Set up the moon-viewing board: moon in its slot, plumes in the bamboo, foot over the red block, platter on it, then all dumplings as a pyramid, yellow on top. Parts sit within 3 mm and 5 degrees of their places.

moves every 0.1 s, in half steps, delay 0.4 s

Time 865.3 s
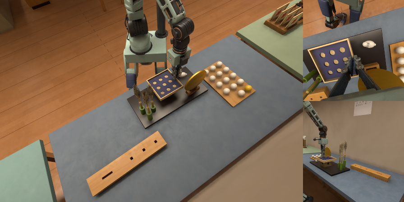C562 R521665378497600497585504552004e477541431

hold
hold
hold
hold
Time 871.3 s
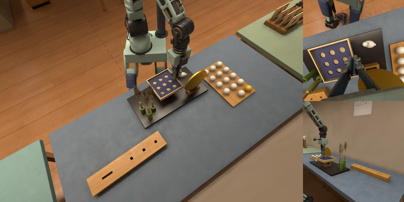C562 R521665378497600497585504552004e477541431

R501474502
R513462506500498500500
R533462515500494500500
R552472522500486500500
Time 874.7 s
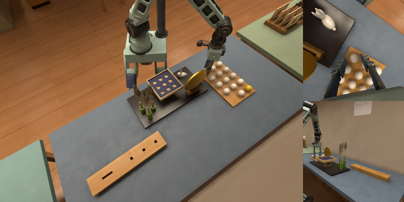C562 R571680397501600500521500598052e503555406

R500500500500500500478
hold
hold
hold
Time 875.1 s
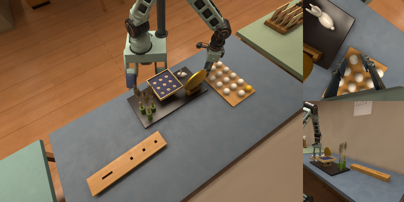C562 R571682398501600500521500598052e504556406

hold
hold
R499498498
R496484498
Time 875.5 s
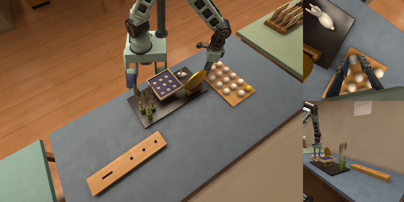C562 R571682398501600500521500598035e504556406

R491466496
R471446485
R448436471
R429434463501502502500
R422440460
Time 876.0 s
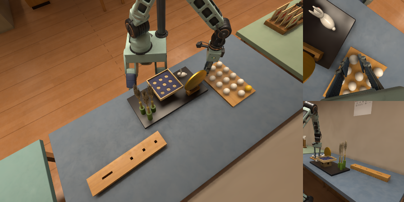C562 R570680397501600500521500598035e503555406

R420450456
R417458451
R416462447
R416466447501502502500
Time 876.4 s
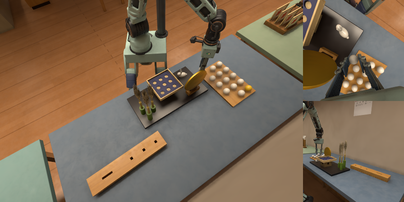C562 R558666391501600500522500598035e491548413

R415476445
R417486444
R429498453
R442506461
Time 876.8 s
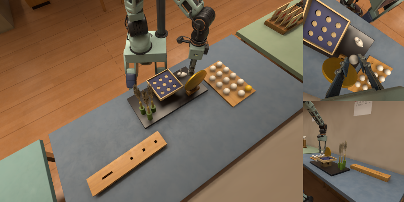C562 R540657380501600500522500598035e480543424

R459516474
R475522483498502501500
R490520492
R497514499
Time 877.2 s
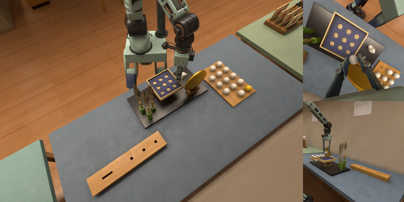C562 R523655368501600501523499597035e476542429

R500508500
R500504500
hold
hold
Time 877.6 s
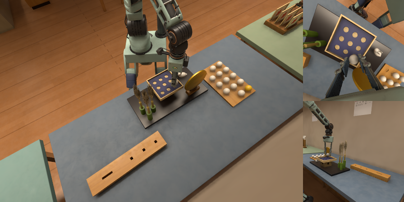C562 R518659365500600500524500597035e475542426

hold
R500512500
R500522500
R502518499
R502508499500498500510
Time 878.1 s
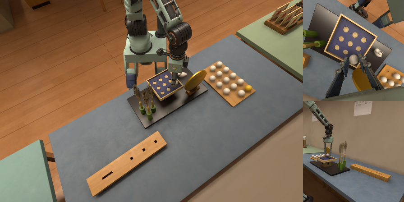C562 R518660365500600500524500597035e475542425

R500502500500498500507
R500500500500500500500
hold
R500498500
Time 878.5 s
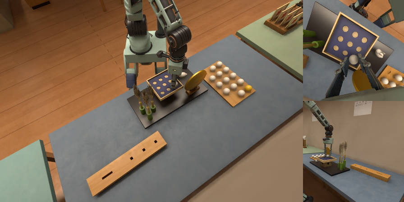C562 R518663365500600500524500597035e475543423

R500482500
R504464502500500500510
R516454514
R534456528
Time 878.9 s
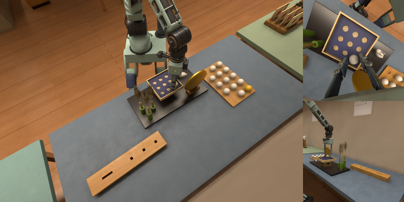C562 R518663365500600500523500597042e475543423

R558468546
R575484559
R586498564
R588508563500498500500
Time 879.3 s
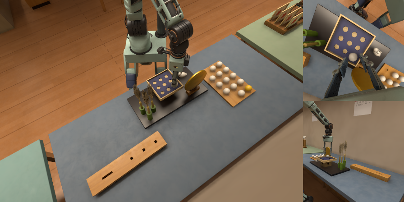C562 R520657366500600500523500597052e475542428

R588514560
R590518556
R594522547
R596528531
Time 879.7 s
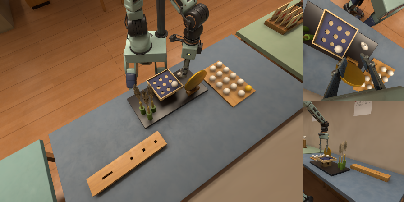C562 R535652378500600500523500597052e477542430

R594540506501498497500
R586550483
R567550471
R550548470
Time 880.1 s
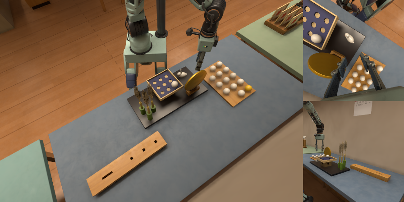C562 R555656391499600500522500597052e484544421

R533542477499500498500
R516534485
R506524491
R501516497
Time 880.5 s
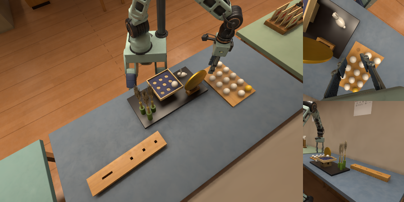C562 R574666389499600500522500598052e499553406

R500508500
R500504500
hold
hold
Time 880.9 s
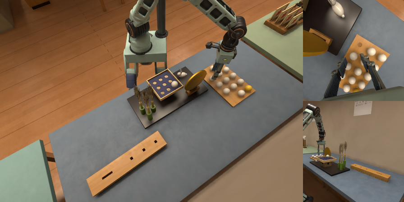C562 R579673386500600500522500598052e505559401

hold
R500516500
R500530500
R500534500
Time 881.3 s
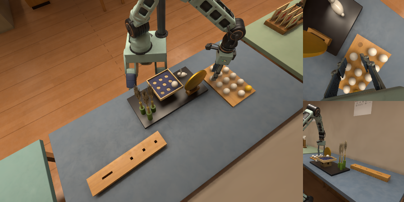C562 R579675386500600500522500598052e505559401

R499528498
R497520499
R500510500
hold
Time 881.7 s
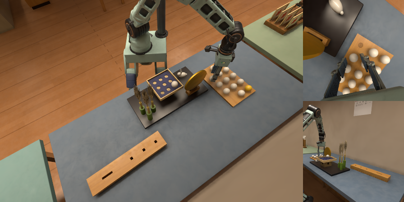C562 R579679386500600500521500598052e506560400

R500500500
R500500500500500500479
hold
hold
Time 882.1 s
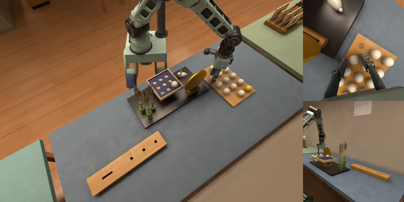C562 R579683386500600500522500598052e508562398

hold
hold
hold
R498496501500500500495
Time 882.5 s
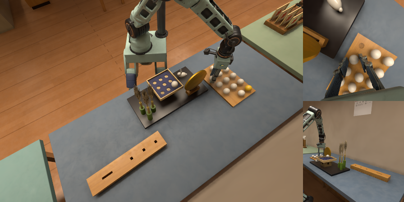C562 R579683386500600500522500598036e508562398

R497484502
R493468504
R473448513
R449436523
R429438526
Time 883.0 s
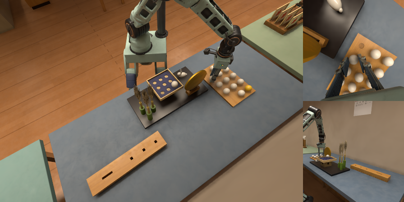C562 R578682386500600500522500598035e508562398

R418446519
R412454499
R409462480501502502500
R407466469
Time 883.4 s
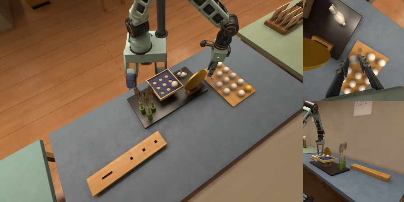C562 R571670389501600499522500598035e500554405

R407466467
R406470465
R405478463501502502500
R409486466
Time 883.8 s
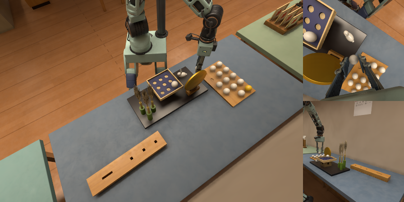C562 R551661388501600499522500597035e485545419

R413492468
R425502472
R438510478
R460518485
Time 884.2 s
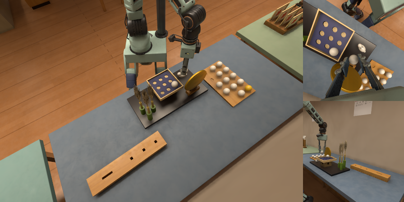C562 R530655380501600500523500597035e477541433

R479520492
R491518496
R496514498
R500508500
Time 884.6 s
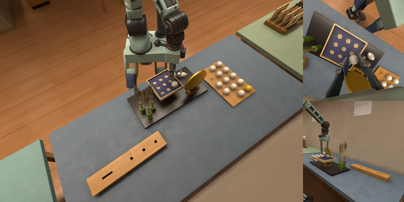C562 R515656374501600500523500597035e475541438

hold
R501500502
hold
R500500500
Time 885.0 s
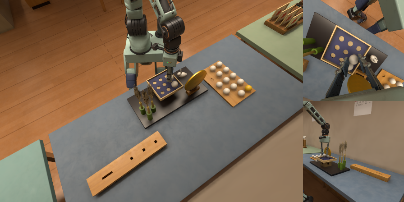C562 R513660374500600500523500597035e475541436

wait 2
R500510500
R501518502
R501516502
R500508500500500500510
R499502498500500500507
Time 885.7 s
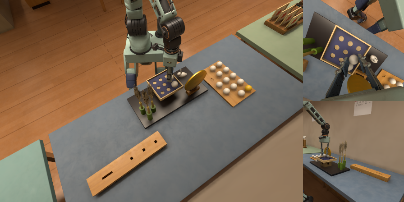C562 R513660374500600500523500597035e475541436

hold
R500500500
R500498500
R500482500
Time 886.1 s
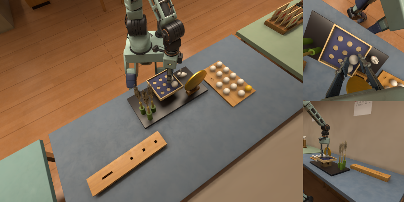C562 R513663374500600500523500597037e475541434

R504464502500500500510
R524456511
R547458522
R573470532
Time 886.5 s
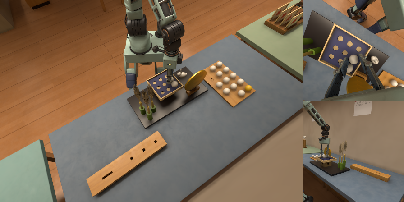C562 R513663374500600500523500597042e475541434

R592486541
R601504542
R603516543502498499500
R601526542
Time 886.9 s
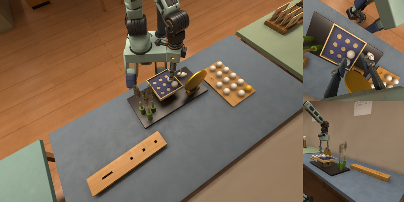C562 R518654376500600500523500597052e475541439

R598530542
R598532542e544524424
R598532542499498498500e555530429
R596534543
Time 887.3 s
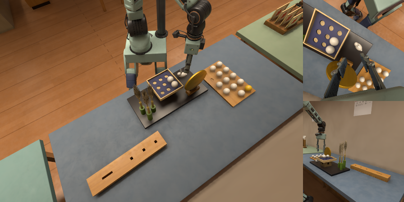C562 R540654386499600500523500597052e478542431

R593538542
R580540537
R563538528
R543534520
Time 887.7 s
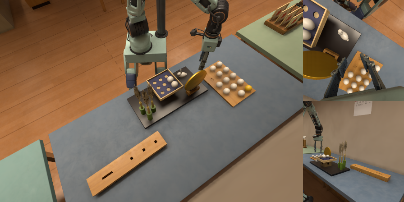C562 R561661395499600500522500598052e488547415

R526530512
R512524504
R503516501
R498510501
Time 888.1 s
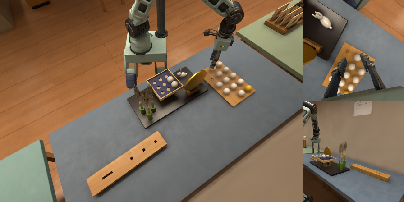C562 R579669403499600500522500598052e504555407

hold
R499502498
hold
hold
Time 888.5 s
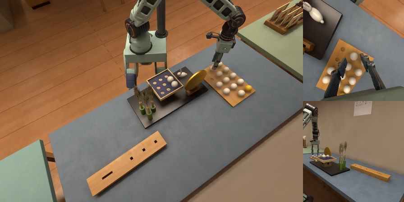C562 R583674405500600500522500598052e508558405

hold
R500514500
R500528500
R500532500
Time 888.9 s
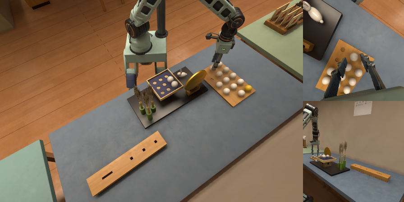C562 R583675405500600500522500598052e508558405

R501528502499500498500
R500518500
hold
R500502500
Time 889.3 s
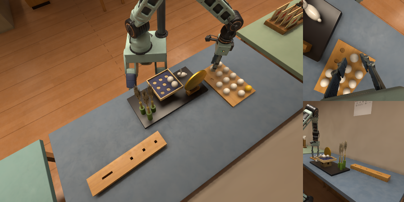C562 R583679405500600500522500598052e510559404

R500500500500500500479
R500500500
hold
hold
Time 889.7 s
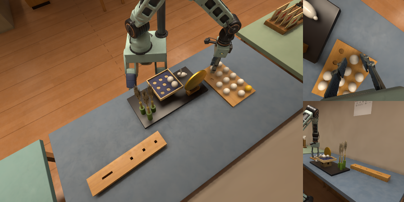C562 R583682405501600500522500598052e511560404

hold
hold
R500498500500500500495
R497484499
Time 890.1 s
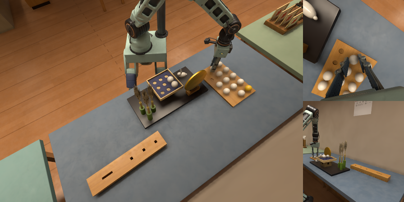C562 R583682405501600500522500598035e511560404

R490466495
R465450479
R441444467
R423446457
R415452452501500502500
R414458451
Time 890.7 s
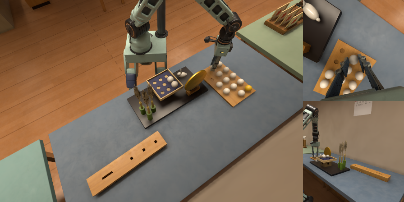C562 R582679404501600499522500598035e509559405

R411460450
R408462449501502502500
R410464448
R415462445
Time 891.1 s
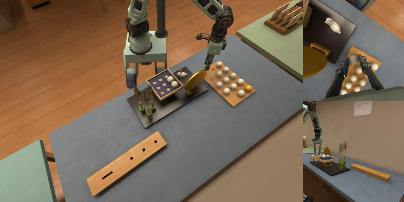C562 R566667395501600499522500598035e493550410

R416460442
R417462441
R416466440499502503500
R415478441
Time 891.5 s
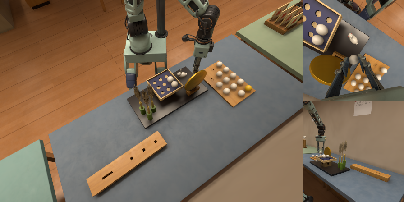C562 R547659384502600500522500597035e480544422

R417492444
R428514454
R445532469
R465540482
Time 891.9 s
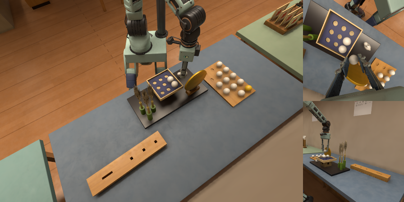C562 R528650371501600500523500597035e475542430

R483536492
R496526498
R500518500500500500500
R500510500
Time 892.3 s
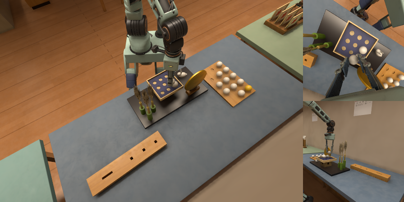C562 R512653361500600500523500597035e473542428

hold
hold
hold
hold
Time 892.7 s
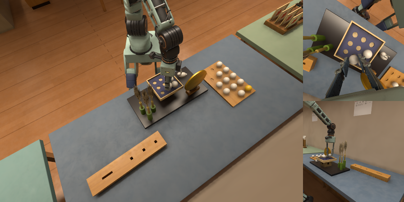C562 R510659360500600500523500597035e473542424

R501508502
R501516502
R500518500
R498514501
R498508501
R500504500500500500510
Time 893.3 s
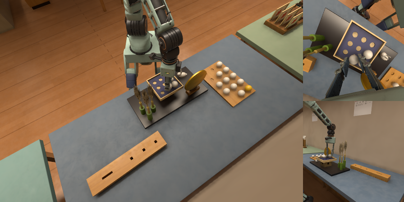C562 R510661360500600500523500597035e473543424

R500500500500500500507
hold
R500500500
R500498500
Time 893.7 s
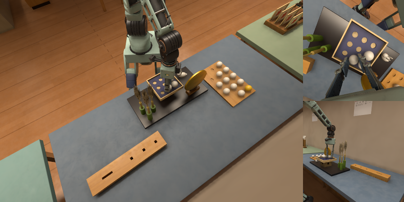C562 R510663360500600500523500597035e473543422

R500482500
R504464500500500500510
R524448504
R545438507
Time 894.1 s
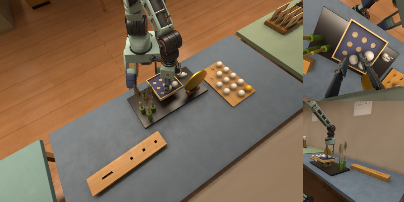C562 R510663360500600500523500597042e473543422

R566436510
R580440513
R590448514
R594452513
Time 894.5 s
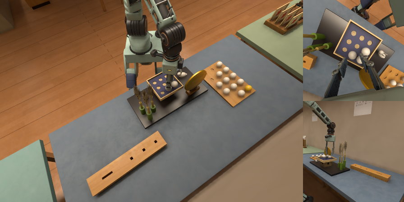C562 R513654361500600500523500597052e473542426

R597462514500498500500
R598472516
R598496516e526520441
R595522518
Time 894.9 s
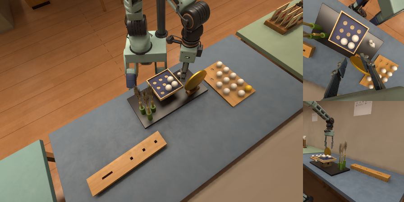C562 R531641364500600500523500597052e475542426

R588546519
R583562523
R578568521499498498500
R575570521
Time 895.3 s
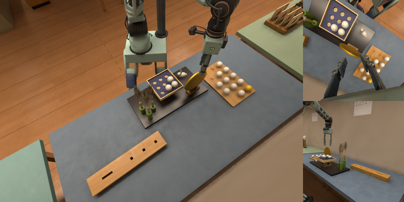C562 R553638367499600500523500597052e481545415

R572574516
R566576510
R552568503
R536560501
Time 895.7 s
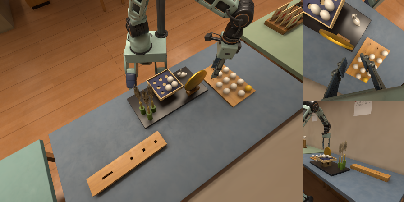C562 R571651372499600500522500598052e492553403

R521550499
R510538496
R503524498
R500514500
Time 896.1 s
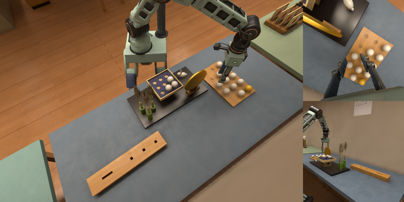C562 R584667374499600500522500598052e505562396

R500508500
hold
hold
hold
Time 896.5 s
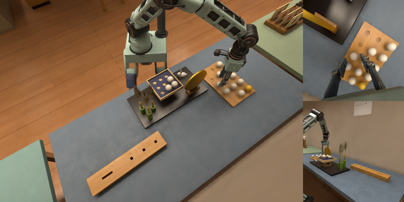C562 R586674374500600500522500598052e509566393

hold
R498516501
R499530503
R500534500
R502528499
R500516500
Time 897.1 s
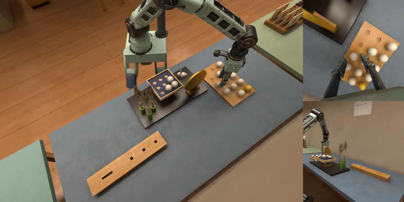C562 R586675374500600500522500598052e509567393

R501508502
hold
hold
R500500500499500498479
